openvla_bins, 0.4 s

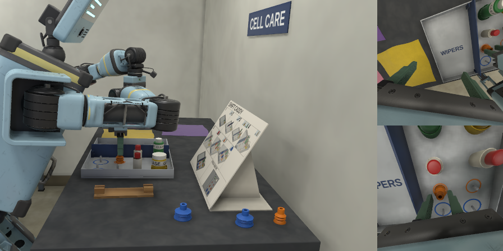R -266 97 1327, -5 97 23, 21 23 -95, 36. L -240 -99 1516, -5 98 22, -40 18 -90, 110. Base. Camera 462, 5 -97 -22

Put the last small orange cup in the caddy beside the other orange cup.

135 90 112 128 127 127 89 128 128 128 128 128 128 255 128 128 128
